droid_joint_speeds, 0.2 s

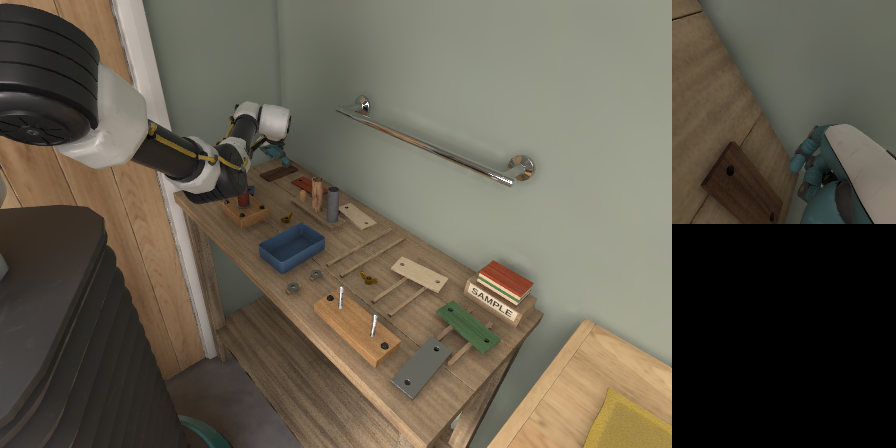R joints 41 21 55 27 -50 -57, 655 -446 39, 26 -40 -88, 85 52 1, 34, tips 16 13 109, 15 80 110, 6 44 74, -10 40 66, -21 39 60. Torso joints 331. Base. Camera -395 -380 572, 79 -19 -59, -21 -98 4

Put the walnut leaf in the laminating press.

[-0.02, 0.01, 0.04, 0.00, -0.02, 0.01, 0.65, 0.000, 0.000, 0.000, 0.000, 0.000, 0.000, 0.000, 0.000, 0.000, 0.000, 0.000, 0.000, 0.000, 0.000, 0.000, 0.000, 0.000, 0.000, 0.00]
